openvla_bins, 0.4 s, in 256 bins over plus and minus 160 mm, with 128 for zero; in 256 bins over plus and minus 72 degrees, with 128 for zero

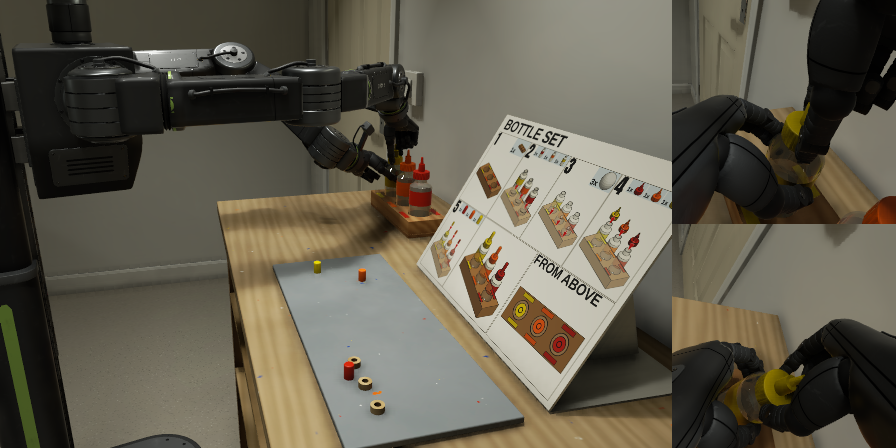R 135 -150 1292, 0 95 32, 48 -28 83, 16, tips 12 20 104, 13 61 106, 5 37 62, -8 34 55, -18 33 49. L 133 -109 1307, 82 52 22, 5 32 -94, 38, tips 13 -14 104, 20 -65 105, 6 -66 105, -9 -36 47, -18 -35 42. Base. Camera 406, 0 -94 -33

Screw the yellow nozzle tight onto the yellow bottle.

129 128 129 128 199 153 0 129 136 125 129 120 125 128 128 126 127 128 126 128 128 126 128 128 128 128 128 128 75 128 128 128 128 128 128 128 128 128 128 128 128 128 128 128 128 128 128
